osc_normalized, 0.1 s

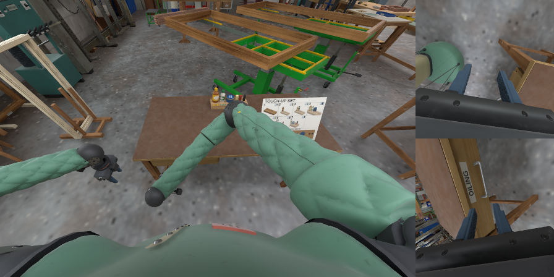R 471 193 862, 71 -14 -69, -70 -1 -71, 32. L 452 459 952, 0 0 -100, 100 0 0, 51. Base. Head -3 52. Camera 136 5 1641, 62 -3 -79, -5 -100 1

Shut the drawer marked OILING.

done
